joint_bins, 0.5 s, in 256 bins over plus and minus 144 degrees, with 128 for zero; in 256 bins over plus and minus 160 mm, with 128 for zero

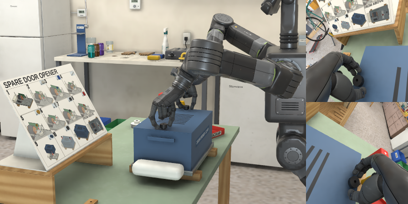R joints 121 25 -114 128 -110 82 -60, 398 -84 200, 0 0 -100, 96 -28 0, 34, tips 15 22 124, 24 71 125, 6 71 125, -10 39 63, -22 40 57. L joints 117 45 -114 127 68 -93 119, 423 215 200, 0 0 -100, -77 -63 0, 35, tips 15 -22 124, 24 -72 126, 6 -72 125, -10 -40 62, -22 -40 56. Torso joints 296. Base. Camera 59 1720 630, 25 -94 -22, -97 -26 0

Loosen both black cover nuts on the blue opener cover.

125 118 129 111 150 143 160 92 128 128 128 128 128 128 128 128 128 128 129 129 128 128 129 129 144 127 128 132 158 72 92 128 128 128 128 128 128 128 128 128 128 128 130 128 128 130 128 128 128 128
